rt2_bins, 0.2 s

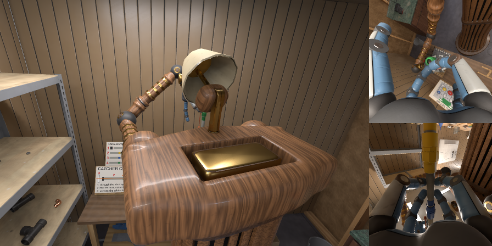R 442 -169 517, -40 92 1, -65 -29 70, 30, tips 0 -25 178, 25 0 178, 1 24 178, -24 -1 178. L 449 -160 789, -44 -47 -76, -74 68 0, 0, tips 0 8 164, 122 0 174, 0 -7 165, -121 0 174. Base. Camera -453 298 1127, 86 -33 -39, -33 -94 5

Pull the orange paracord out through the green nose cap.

0 128 128 128 128 128 128 236 128 128 128 128 128 128 128 128 128 128 128 128 129 129 132 128 128 128 255 128 128 128 128 128 128 128 128 128 128 128 128 128 128 128
